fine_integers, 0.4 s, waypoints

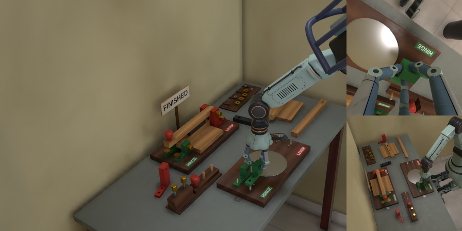R 334 241 109, -1 0 -100, -29 96 0, 19, tips 0 -14 145, 16 9 146, -16 10 146. Base. Camera -598 1171 1150, 73 -45 -52, -57 -82 -9
33440,24146,10931,4567,-31028,-15,1855,0,-1384,14531,1627,940,14586,-1645,989,14589,0,0,0

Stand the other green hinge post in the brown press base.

33490,23867,10731,4420,-31089,-362,361,0,-392,14022,-55,207,13686,21,239,13697,1,1,0
